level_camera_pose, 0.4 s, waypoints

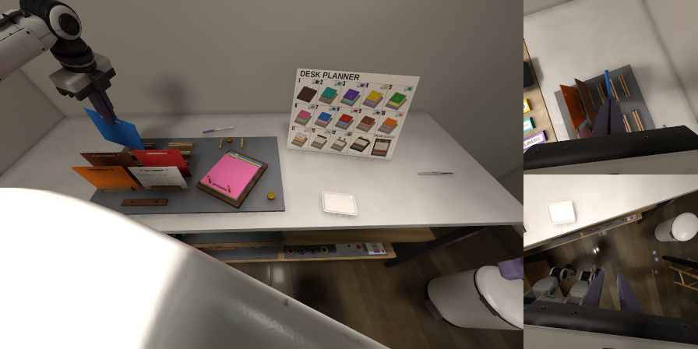R 406 312 50, 0 100 0, 91 0 -41, 30. L -470 332 484, -26 96 12, 20 -7 98, 2. Base. Head 24 52. Camera 1343, 0 78 62, 100 0 0
R601578262500600500591500459030 L383583371474596512520493598002 B500500500 E500500

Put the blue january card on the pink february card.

R602578262 L398580376451576542561495579000
